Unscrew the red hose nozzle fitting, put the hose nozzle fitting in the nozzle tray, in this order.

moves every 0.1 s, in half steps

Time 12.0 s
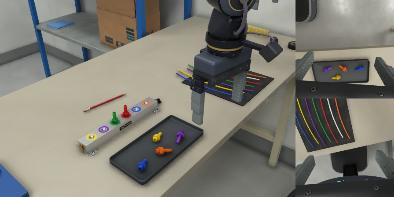C532 R598575515500600500578500563110e673506496 L531589377501600500422500437110e603502393

R504498499 L504498499500500500460
L498498507500506500460
L490500515501514502460
L475502535501526502500
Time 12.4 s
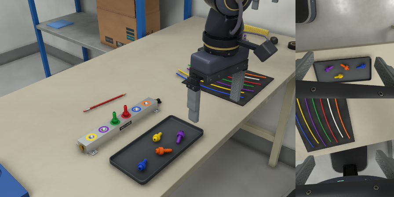C532 R598575514500600500578500563110e673506496 L530589379500600500418500443110e602502393

L460504554501542502500
L448506570500556500500
L438508579500564500500
L435512584501568502500
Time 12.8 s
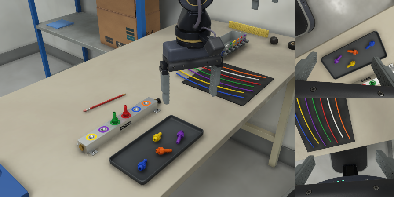C532 R598575514500600500578500563110e673506496 L517591395501600500402501482092e593506392

L434514586501568502460
L434514586499568502460
L435516584501570502460
L436520586501570502472
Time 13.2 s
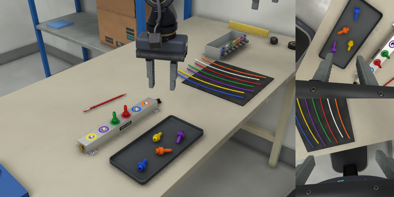C532 R598575515500600500578500563110e673506496 L503595414500600500406500534034e578513394

L435522584501568502500
L435526584500568500500
L437532581501570502500
L438542579501570502500
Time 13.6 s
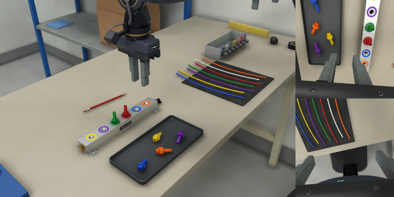C532 R598575515500600500578500563110e673506496 L489602432500600500435500576028e561524401

L443548573501568502500
L454554562501558502500
L468558545501546502500
L482548522501526502500
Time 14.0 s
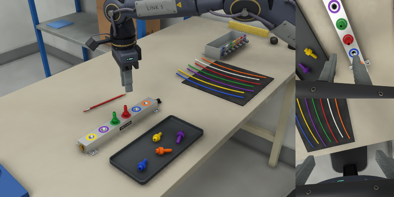C532 R598575515500600500578500563110e673506496 L479614444501600500469500595028e550539410

L494534508501510502500
L501516502
L502506501
hold
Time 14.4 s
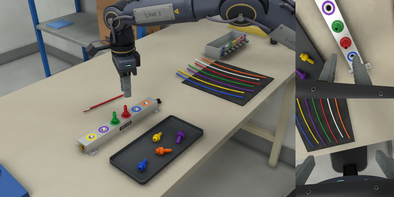C532 R598575514500600500578500563110e673506496 L479618444500600500471500596028e548542411

R502500501
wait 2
L504496499
L506494498
hold
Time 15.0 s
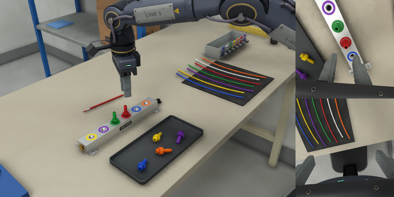C532 R598576515500600500578500563110e673506496 L479617444500600500471500596028e548541410

hold
hold
L500508500
L496520501
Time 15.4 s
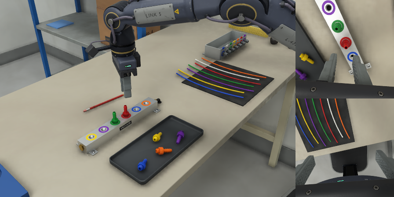C532 R598575515500600500578500563110e673506496 L479618444500600501471500596028e548541410

L494538500
L494552500
L498558501e483534499
L500554500
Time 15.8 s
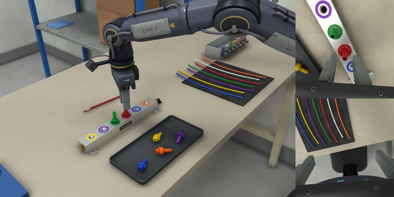C532 R598576515500600500578500563110e673506496 L477630444500600500471500596028e545547411

L502542499
L502532499
L502522499
L502512499
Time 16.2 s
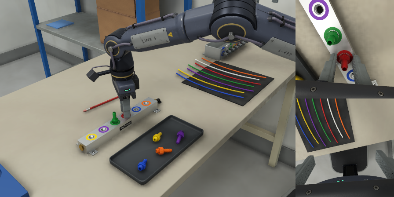C532 R598576515500600500578500563110e673506496 L477637444500600501471500596028e543551411

L504504499
hold
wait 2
L502498501500500500472
hold
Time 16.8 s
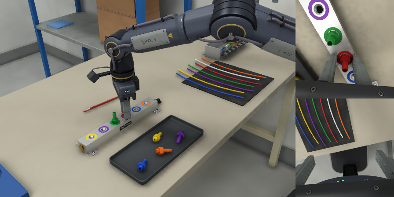C532 R598575515500600500578500563110e673506496 L477637444500600500471500596028e543551411

hold
hold
hold
hold
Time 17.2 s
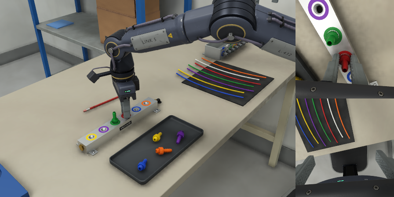C532 R598575515500600500578500563110e673506496 L477637444500600500471500596019e543551411

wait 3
L502498499500498500500
L502496499500486500500
L502496499500470500500
L502496499501446502500
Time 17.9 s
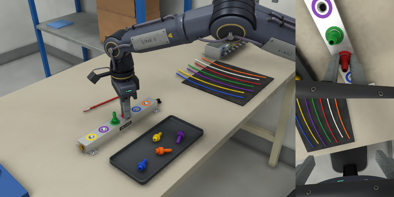C532 R598576515500600500578500563110e673506496 L477637444500600500465500594018e543551412

L502496499501416502500
L502496499500396500500
L502496501500390500500
L502496501500388500500
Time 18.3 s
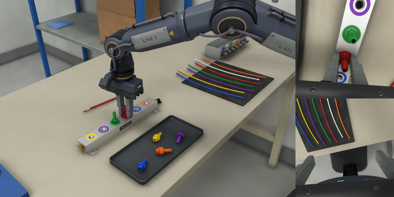C532 R598575515500600500578500563110e673506496 L477637444500600500411500546018e544549414

L502496499500390500500
L502496499500392500500
L502496499500392500500
L502496499500392500500
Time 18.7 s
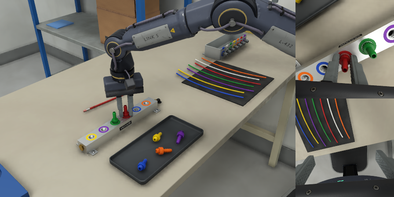C532 R598576515500600500578500563110e673506496 L477637444500600500402500478018e545548418

L502496499500390500500
L502496499501392502500
L502496499501392502500
L502496499502392499500
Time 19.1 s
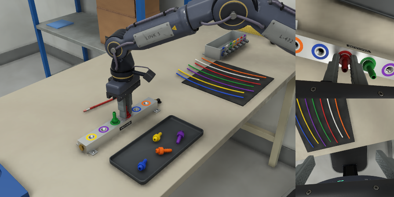C532 R598575515500600500578500563110e673506496 L477637444500600500448500414018e546547422

L502496499502390499500
L502496499501392502500
L502496499501390502500
L502496499500388500500
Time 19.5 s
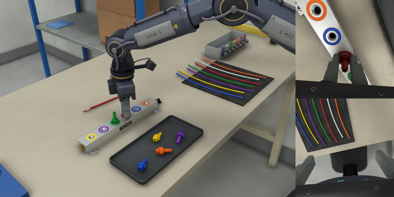C532 R598576515500600500578500563110e673506496 L477637444500600500535500406018e547546426

L502496499500388500500
L502496499501390502500
L502496499501394502500
L502496499501390502500
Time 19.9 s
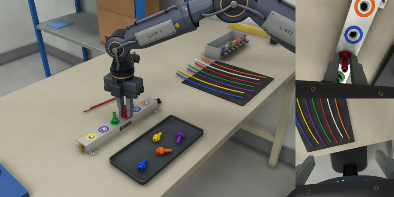C532 R598576515500600500578500563110e673506496 L477637444500600500592500461018e548547430

L502496499501390502500
L502494499501390502500
L502494499501390502500e502502512
L502492499501402502500
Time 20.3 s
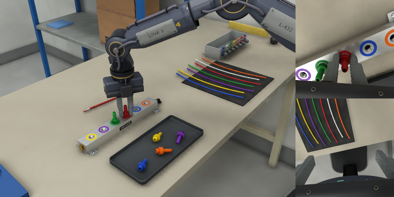C532 R598576515500600500578500563110e673506496 L477637444500600500595500530018e549547433

L502492499501420502500
L502492499501446502500
L502492499501476502500
hold
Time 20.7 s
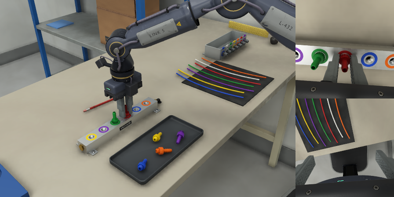C532 R598576515500600500578500563110e673506496 L477637444500600500569500573018e549547435

hold
L502494499500502500510
L502496499500508500509
L502496499501522502500
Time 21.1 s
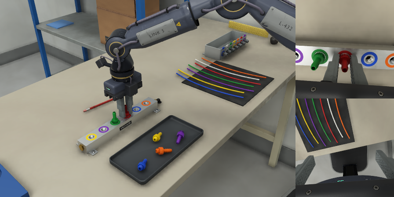C532 R598575515500600500578500563110e673506496 L477637444500600500572500570018e549547435

L502496499501540502500
L502496499500568500500
L504500501498594501500
L504500499498606501500
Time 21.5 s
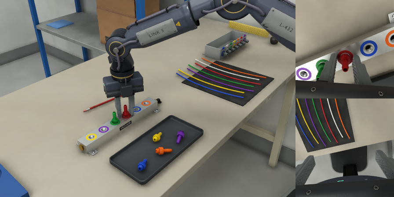C532 R598576515500600500578500563110e673506496 L477637444499600500598501521027e549546433

L504498501500610500500
L502498499500608500500
L502498499500608500500
L502498501500610500500
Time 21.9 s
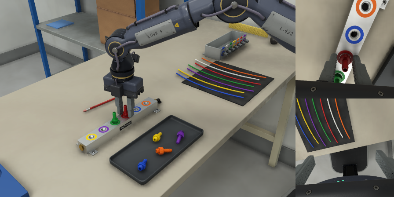C532 R598576515500600500578500563110e673506496 L477637444500600500583500445027e548546429

L504498499500610500500
L504498499498610501500
L504498499498606501500
L502498501500608500500
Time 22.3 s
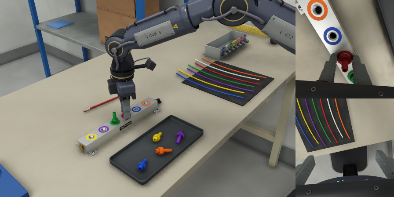C532 R598576515500600500578500563110e673506496 L477637444500600500518500402027e547546425

L502498499500608500500
L502496499500610500500
L504496501500610500500
L504496501500610500500
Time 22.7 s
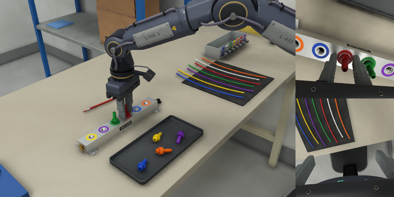C532 R598576515500600500578500563110e673506496 L477637445500600500441500420027e546547421

L502498499498608501500
L502498499498608501500
L502498499500610500500
L502498499500610500500
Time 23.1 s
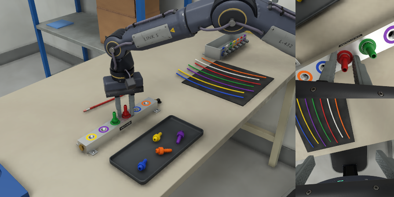C532 R598576515500600500578500563110e673506496 L477637444500600500401500486027e545548418

L502498499501610502500
L504498499501610502500
L504496499500612500500
L502496501498610501500
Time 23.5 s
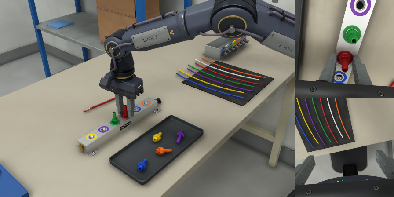C532 R598575515500600500578500563110e673506496 L477637444500600500422500562027e544549414

L502498501498604501500
L504498499500588500500
L502498499500566500500
L502498499500538500500
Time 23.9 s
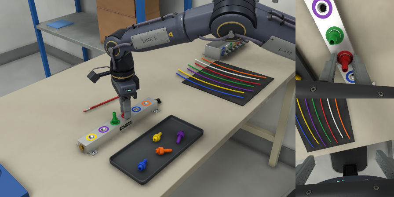C532 R598575515500600500578500563110e673506496 L477637445500600500469500595027e544551412

L502498501500514500500
hold
hold
L504498499501498502482
L504498499501494502500
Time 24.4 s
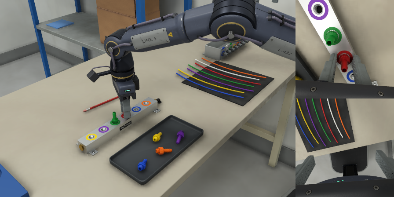C532 R598576515500600500578500563110e673506496 L477637445500600500471500596027e544551412

L502496499500478500500
L502496499500460500500
L502496499500432500500
L502496499500406500500
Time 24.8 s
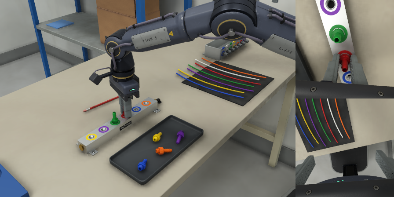C532 R598576515500600500578500563110e673506496 L477637444500600500444500583018e544550413

L502496499500392500500e501500510
L502496499500390500500
L502496499500390500500
L502496499500390500500
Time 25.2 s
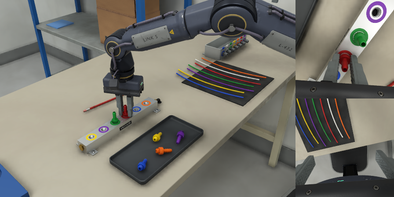C532 R598575515500600500578500563110e673506496 L477637445500600500402500517018e544549415

L502496499501392502500
L502496499501392502500
L502496499502392499500
L502496499502392499500
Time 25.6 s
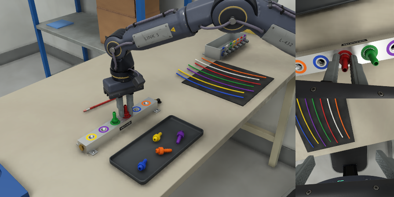C532 R598576515500600500578500563110e673506496 L477637444500600500419500442018e545548419

L502496499500390500500
L502496499500392500500
L504496499501390502500
L504496499501392502500
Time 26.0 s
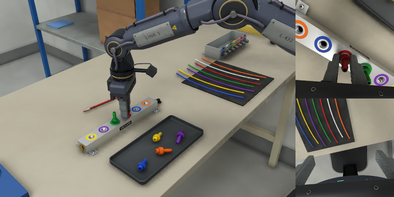C532 R598576515500600500578500563110e673506496 L477637444500600500486500401018e546547423

L504496499502392499500
L502496499502392499500
L502496501500390500500
L502496501500392500500
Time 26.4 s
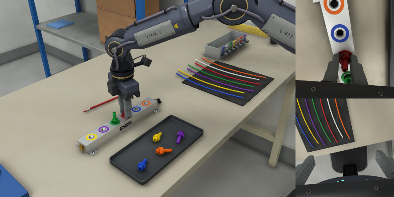C532 R598575515500600500578500563110e673506496 L477637444500600500561500421018e547546427

L502496501501388502500
L502496501501390502500
L502496501502390501500
L502494501502390501500
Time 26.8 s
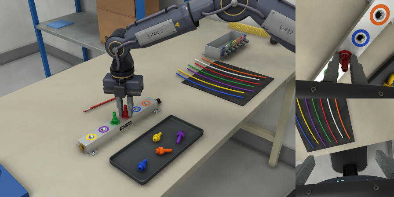C532 R598575515500600500578500563110e673506496 L477637444500600500599500490018e548546431

L502494501500390500500
L502492501500394500500
L502492501501412502500
R504498499 L502492499501432502500
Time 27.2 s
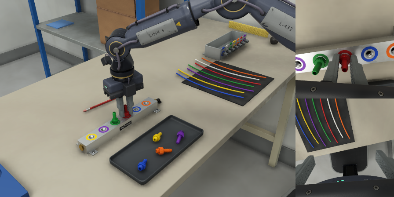C532 R598576515500600500578500563110e673506496 L477637444500600500580500561018e549547435

L502492499501462502500
hold
hold
hold
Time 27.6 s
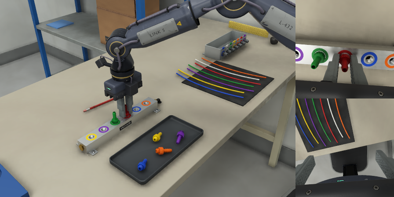C532 R598575515500600500578500563110e673506496 L477637444500600500568500573018e549547436

L502494501500502500510
L502496501500508500509
L502496501501522502500
L502496501501540502500
